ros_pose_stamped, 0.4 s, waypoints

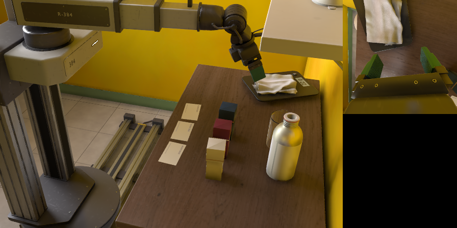R 699 114 120, 36 22 -91, 45 -89 -4, 91. Base. Camera 770 -981 680, -24 79 -57, 96 30 0
pose: {position: {x: 0.6986, y: 0.1141, z: 0.1196}, orientation: {x: -0.951, y: -0.221, z: -0.206, w: 0.070}}
gripper: {position: 0.0914}
base: {forward: 0.0000, left: 0.0000, turn_left: 0.000}

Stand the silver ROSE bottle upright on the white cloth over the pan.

pose: {position: {x: 0.6473, y: -0.0384, z: 0.1420}, orientation: {x: -0.897, y: -0.300, z: -0.297, w: 0.133}}
base: {forward: 0.0000, left: -0.0001, turn_left: 0.000}
